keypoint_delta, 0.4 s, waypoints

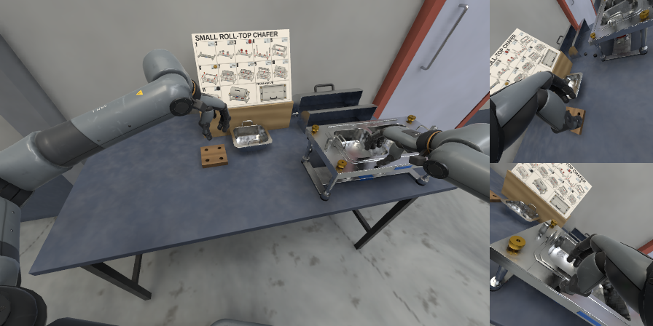R 408 407 443, -5 96 27, -22 -28 94, 41, tips 17 15 123, 26 73 125, 6 73 124, -15 73 121. L -87 345 473, -2 100 0, -61 -1 -80, 39, tips 17 -19 123, 26 -75 125, 6 -75 124, -13 -40 66. Base. Camera 604, 0 71 70, 100 0 0

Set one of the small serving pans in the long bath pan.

R501490507498498507502503491t500509499i500496499m500498500r500498500 L501500501497501496502501503t500500500i500500500r500500500 B500500500
